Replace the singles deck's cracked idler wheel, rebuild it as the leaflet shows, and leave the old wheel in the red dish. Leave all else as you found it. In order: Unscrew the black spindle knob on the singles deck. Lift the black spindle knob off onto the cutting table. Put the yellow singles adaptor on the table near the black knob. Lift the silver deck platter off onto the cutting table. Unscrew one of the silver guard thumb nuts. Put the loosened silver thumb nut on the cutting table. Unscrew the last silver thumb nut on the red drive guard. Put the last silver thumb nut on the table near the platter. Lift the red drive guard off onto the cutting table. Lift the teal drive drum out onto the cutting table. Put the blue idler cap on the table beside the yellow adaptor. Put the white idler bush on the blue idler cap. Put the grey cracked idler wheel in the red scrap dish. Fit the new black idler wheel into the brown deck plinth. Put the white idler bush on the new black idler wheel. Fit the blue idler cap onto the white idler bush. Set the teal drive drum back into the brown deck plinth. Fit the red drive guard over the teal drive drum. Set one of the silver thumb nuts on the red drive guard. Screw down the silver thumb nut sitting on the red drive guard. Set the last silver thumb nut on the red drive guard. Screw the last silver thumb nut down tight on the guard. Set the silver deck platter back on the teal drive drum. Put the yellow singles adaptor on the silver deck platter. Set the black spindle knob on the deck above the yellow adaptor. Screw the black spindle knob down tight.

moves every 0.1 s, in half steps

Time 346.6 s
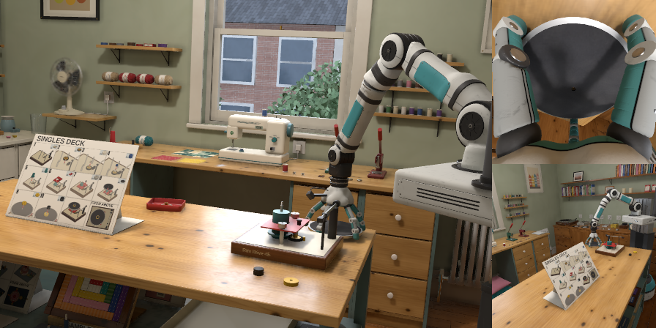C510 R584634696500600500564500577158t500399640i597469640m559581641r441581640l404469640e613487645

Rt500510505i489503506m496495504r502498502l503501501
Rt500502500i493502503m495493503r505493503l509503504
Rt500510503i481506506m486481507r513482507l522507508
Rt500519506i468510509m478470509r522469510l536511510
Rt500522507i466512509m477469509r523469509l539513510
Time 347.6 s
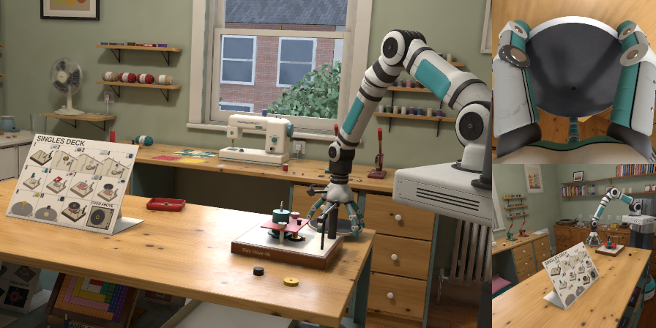C510 R584629696500600500564500577158t500404643i591470643m556576644r444577643l408470643e613485644

R496402495
R491388489
R485388483
R477392477
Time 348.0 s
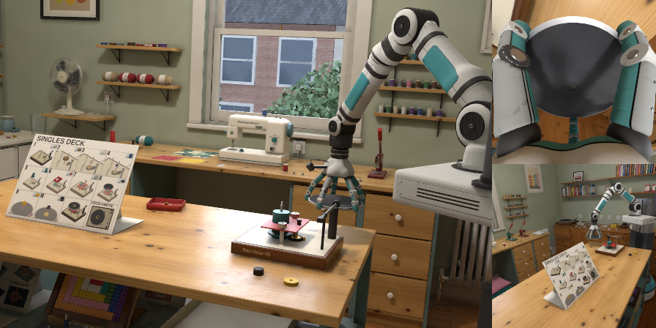C510 R582607693500600501564500577158t500404643i591470643m556576644r444577643l408470643e617471634

R468396469
R458402458
R451412448
R442428440
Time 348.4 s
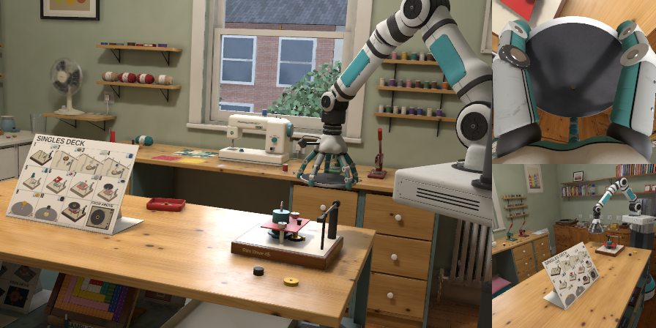C510 R573590685500600501564500577158t500404643i591470643m556576644r444577643l408470643e618461622

R433442434
R428460428
R425474426
R426488424
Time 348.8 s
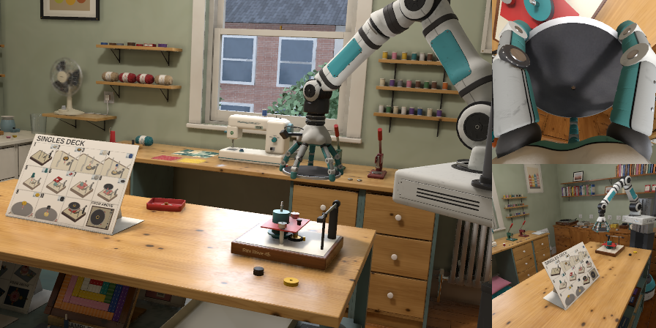C510 R556581668500600501564499577158t500404643i591470643m556576644r444577643l408470643e615457612

R426500424
R426514424t500522506r522471508l538511509
R428526428
R440540438
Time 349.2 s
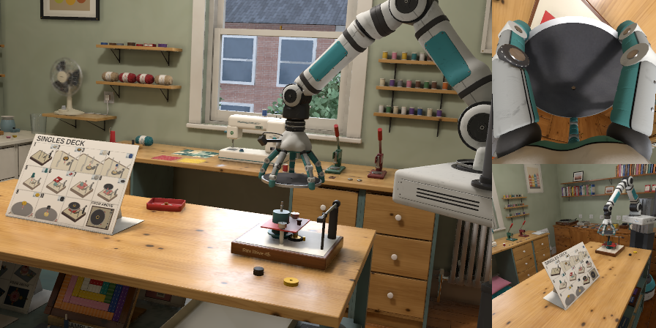C510 R540586652501600501564499577158t500404642i591470643m556576644r444576643l408470643e607459607

R455550453
R477548473
R494540491
R503520499
